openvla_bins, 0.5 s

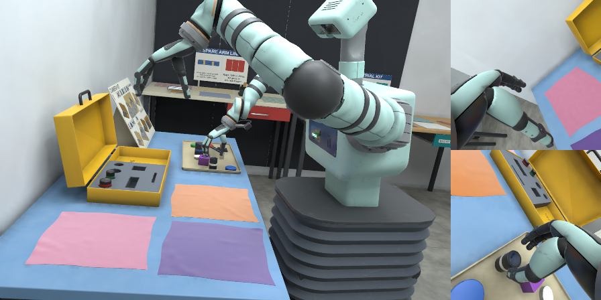R -42 12 1456, -11 96 27, -91 2 -42, 45, tips 13 10 104, 18 69 106, 4 68 106. L -130 -121 791, -10 96 28, 98 5 19, 81, tips 13 10 103, 18 -89 104, 3 -90 105. Base. Camera 488, 11 -96 -28

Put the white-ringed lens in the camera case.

125 147 133 128 128 128 142 128 128 128 128 128 128 128 128 128 128 128 128 128 128 128 255 128 128 128 128 128 128 128 128 128 128 128 128
